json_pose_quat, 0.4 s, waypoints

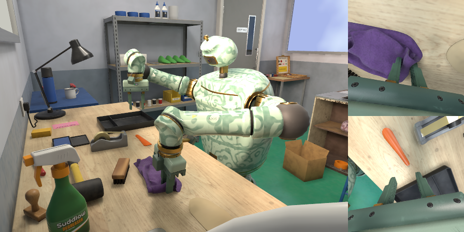R 481 -172 1049, 0 0 -100, 95 -32 1, 44. L 558 271 917, 0 -16 -99, 1 99 -16, 21. Base. Camera 827 795 1319, -47 -83 -30, -87 49 0
{"right": {"position": [0.481, -0.172, 1.049], "rotation": [0.003, 0.813, 0.582, 0.001], "gripper": 0.044}, "left": {"position": [0.558, 0.271, 0.917], "rotation": [0.001, 0.007, 0.997, -0.078], "gripper": 0.021}, "base": [0.000, 0.000, 0.000]}

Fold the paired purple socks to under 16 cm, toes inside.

{"right": {"position": [0.482, -0.172, 1.048]}, "left": {"position": [0.557, 0.270, 0.912], "rotation": [-0.002, 0.007, 0.997, -0.074], "gripper": 0.006}}
